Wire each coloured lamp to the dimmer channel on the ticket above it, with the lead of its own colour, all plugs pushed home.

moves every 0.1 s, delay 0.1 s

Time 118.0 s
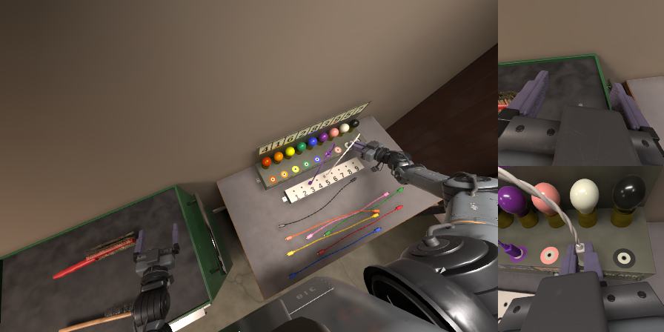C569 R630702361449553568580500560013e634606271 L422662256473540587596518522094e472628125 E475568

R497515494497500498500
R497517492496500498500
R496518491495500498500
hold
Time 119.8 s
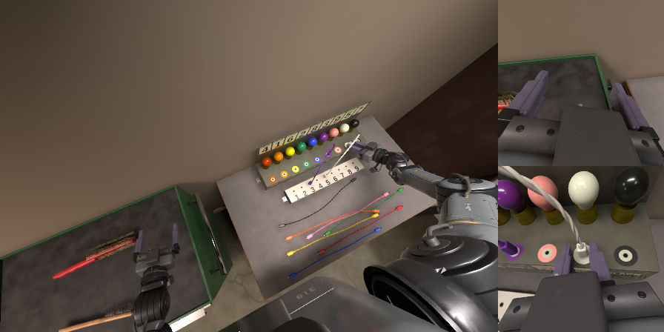C569 R630704361449553568580500560026e632609271 L422662256473540587596518522094e472628125 E475568

R504498495497497498500
R509496489495494496500
R514493483493491493500
R515492478491489491500
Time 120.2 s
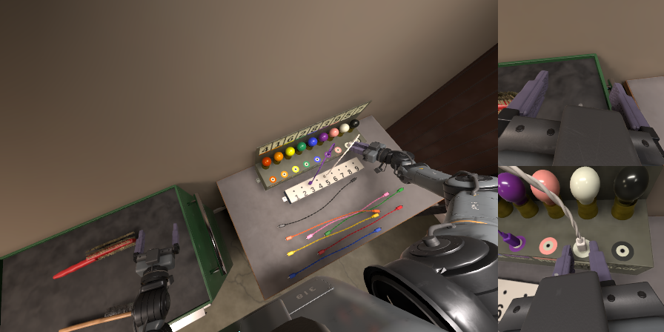C569 R632703357448559562576500565026e634606271 L422662256473540587596518522094e472628125 E475568

R516491477490488491500
R515491476490487490500
R514491477491487489500
R514492478491488489500
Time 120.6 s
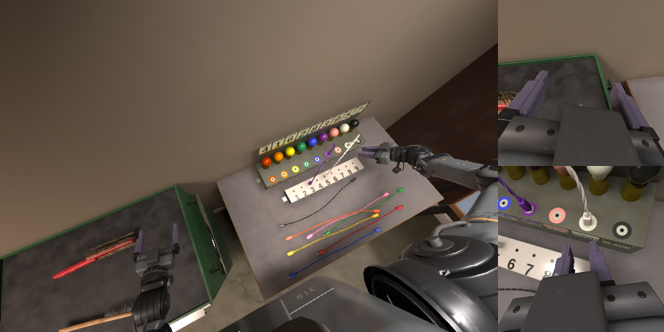C569 R639699347448574542563499578026e639591274 L422662256473540587596518522094e472628125 E475568

R514492478492488489500
R512492478493488489500
R511493479493488488500
R510494479493487488500
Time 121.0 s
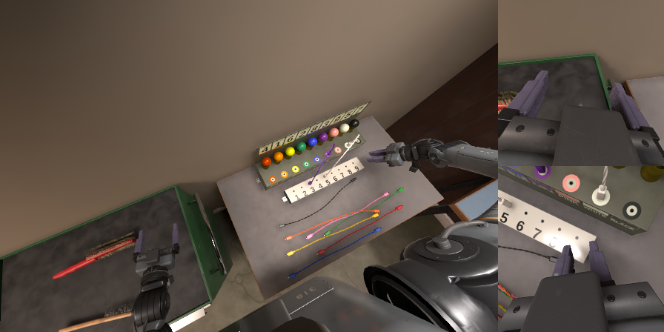C569 R645696337456587524548499588026e642578274 L422662256473540587596518522094e472628125 E475568

R508494480494487488500
R507495480495488487500
R505496481495488487500
R503498482496487487500
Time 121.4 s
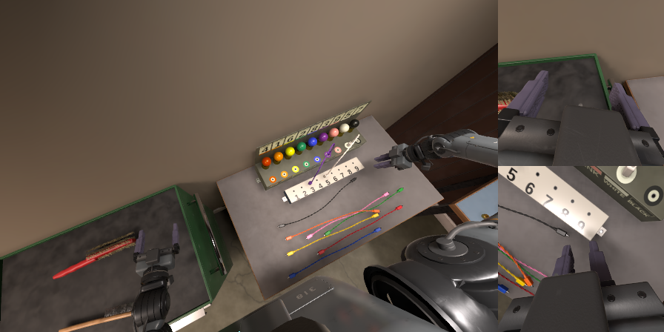C569 R649693328471595510530499595026e643570273 L422662256473540587596518522094e472628125 E475568

R500500484497487487500
R498503485497488486500
R495506488498488486500
R493508490499488487500
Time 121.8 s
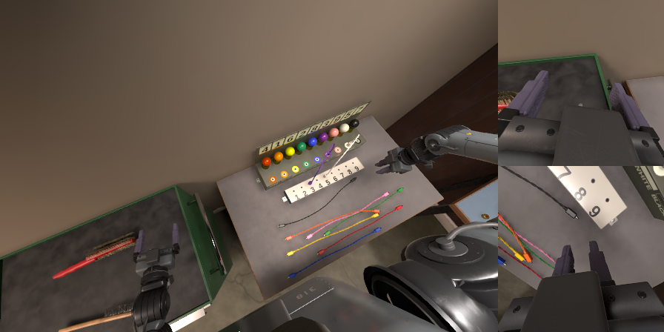C569 R649693321491600501510500599026e644566272 L422662256473540587596518522094e472628125 E475568

R492510492499488487500
R491512494500488486500
R490514496501488486500
R491515498502488486500
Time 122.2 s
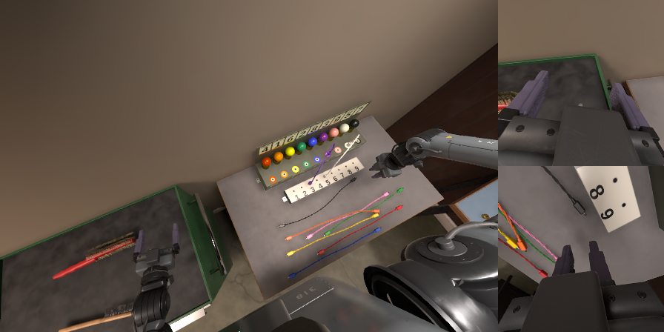C569 R645698318511599501491500600026e643568273 L422662256473540587596518522094e472628125 E475568

R491516499502488487500
R491516500503488487500
R492516500504488487500
R494516500504488487500
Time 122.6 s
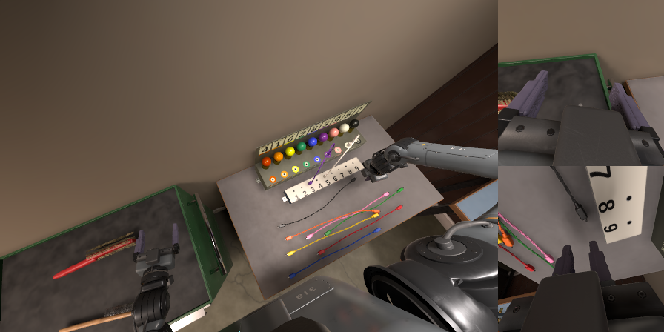C569 R641705318530595509472500596026e642575275 L422662256473540587596518522094e472628125 E475568

R494517500505488487500
R494517501506488487500
R495517500506488488500e492521505
R497517501506489489500
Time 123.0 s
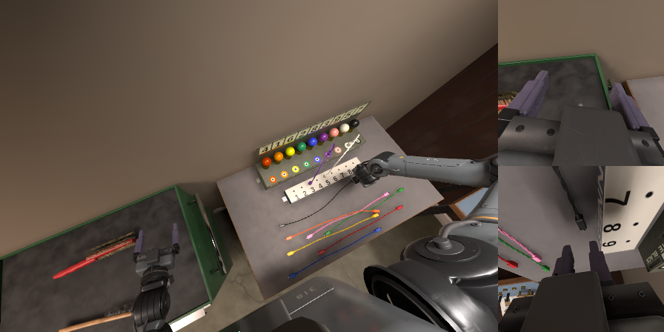C569 R638714317547585525453500588026e639587277 L422662256473540587596518522094e472628125 E475568

R498513502506491491500
R499510499504493493500
R500505499502496496500
hold
